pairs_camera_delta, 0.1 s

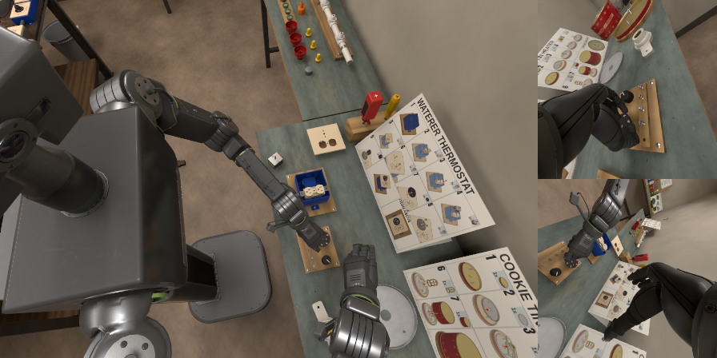R 205 206 596, 54 28 79, -12 -91 40, 81, tips 13 -10 103, 18 89 104, 3 90 105, -11 90 102, -24 88 86. L 132 202 892, 15 32 93, -67 -67 33, 10, tips 14 -23 91, 15 -56 92, 5 -36 62, -8 -34 55, -18 -32 49. Base. Camera 953, -6 -40 -92

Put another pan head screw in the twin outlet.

R: position x=+0 y=-1 z=+0 rotation rx=-0.1 ry=+0.0 rz=+0.0 thumb thumb_x=+0 thumb_y=+0 thumb_z=+0 index index_x=+0 index_y=+0 index_z=+0 middle middle_x=+0 middle_y=+0 middle_z=+0 ring ring_x=+0 ring_y=+0 ring_z=+0 little little_x=+0 little_y=+0 little_z=+0 | L: position x=+0 y=+4 z=+8 rotation rx=+0.1 ry=+0.0 rz=+0.1 grip=+1 thumb thumb_x=+0 thumb_y=+1 thumb_z=+0 middle middle_x=+0 middle_y=+0 middle_z=+0 ring ring_x=+0 ring_y=+1 ring_z=+0 little little_x=+0 little_y=+0 little_z=+0 | base forward=+0 left=+0 turn_left=+0.0
